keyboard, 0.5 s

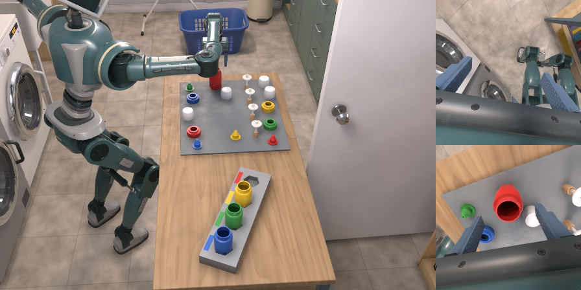R -13 1079 1709, 1 100 -1, 100 -1 -3, 82. L -607 940 1970, 1 100 0, 71 0 -70, 110. Base. Camera 2017, 0 68 73, 100 0 0

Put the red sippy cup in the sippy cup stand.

R> a1 f54 x17
